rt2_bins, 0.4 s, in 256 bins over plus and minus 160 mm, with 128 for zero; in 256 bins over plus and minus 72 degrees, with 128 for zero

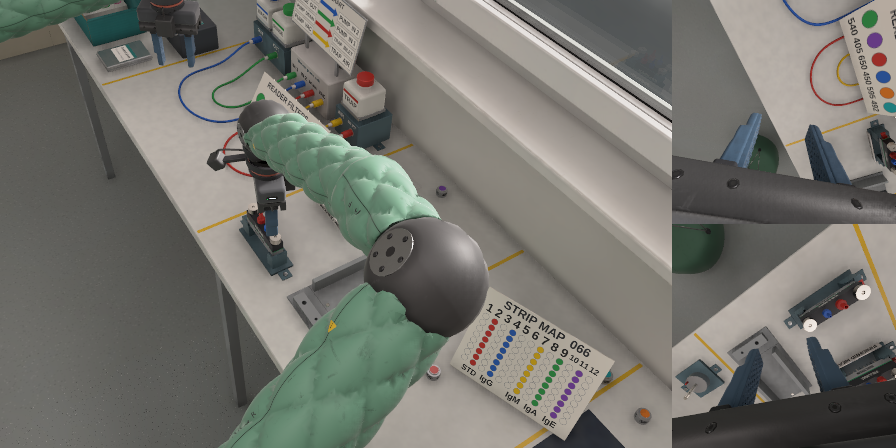R 717 125 187, 0 0 -100, 62 79 1, 50. L 838 509 281, 0 0 -100, 61 -80 0, 50. Camera 154 -476 1072, 53 42 -74, 66 -75 4

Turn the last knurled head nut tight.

0 118 121 147 128 128 128 140 128 128 128 128 128 128 140
